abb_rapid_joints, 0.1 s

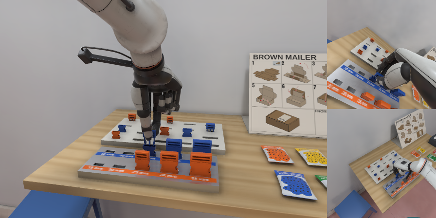R joints 36 1 118 28 37 -67, 549 -244 90, 4 0 -100, 99 -10 4, 7, tips 21 52 176, 34 80 178, 9 79 178, -15 61 79, -31 60 72. Torso joints 345. Base. Camera 3 -318 318, 95 7 -30, 7 -100 -1
MoveAbsJ [36.0,1.2,117.5,28.1,36.5,-66.7], vmax, fine, tool0;
g_MoveTo 6.7;
Set_thumb [21.4,51.7,176.4];
Set_index [33.8,80.1,177.9];
Set_middle [9.1,79.4,178.1];
Set_ring [-14.6,61.1,79.3];
Set_little [-31.2,59.7,72.2];
Set_torso [345.4];
Set_base [0.0,0.0,0.0];

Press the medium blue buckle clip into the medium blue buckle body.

MoveAbsJ [36.0,1.4,118.0,28.9,35.9,-67.3], vmax, fine, tool0;
g_MoveTo 0.0;
Set_thumb [22.3,63.6,172.8];
Set_index [32.7,74.7,176.1];
Set_middle [8.1,73.7,175.5];
Set_ring [-14.5,60.9,79.1];
Set_little [-30.5,59.6,72.2];
